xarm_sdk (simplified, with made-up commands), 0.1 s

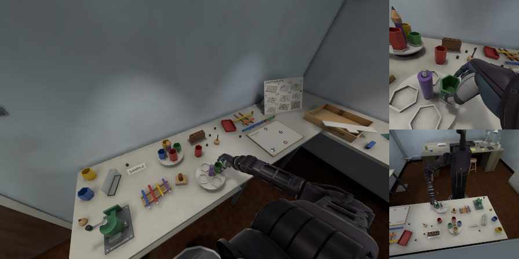R 394 -360 87, 21 41 -88, 89 -47 0, 26, tips 14 12 104, 13 64 105, 5 38 53, -9 36 47, -18 35 43. Base. Head -31 42. Camera 122 -46 710, 64 -38 -67, -51 -86 0
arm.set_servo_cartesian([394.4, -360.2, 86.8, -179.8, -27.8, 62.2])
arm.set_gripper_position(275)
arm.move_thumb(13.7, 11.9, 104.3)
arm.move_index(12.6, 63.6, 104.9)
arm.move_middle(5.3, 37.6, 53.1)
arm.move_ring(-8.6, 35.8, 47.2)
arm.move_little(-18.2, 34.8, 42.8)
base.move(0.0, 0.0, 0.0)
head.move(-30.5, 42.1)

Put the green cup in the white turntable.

arm.set_servo_cartesian([394.7, -360.4, 86.5, -179.8, -27.8, 61.7])
arm.set_gripper_position(124)
arm.move_thumb(13.7, 13.9, 104.3)
arm.move_index(12.6, 61.6, 104.9)
arm.move_ring(-8.7, 36.0, 47.2)
arm.move_little(-17.9, 34.9, 42.7)
base.move(-0.1, 0.2, 0.0)
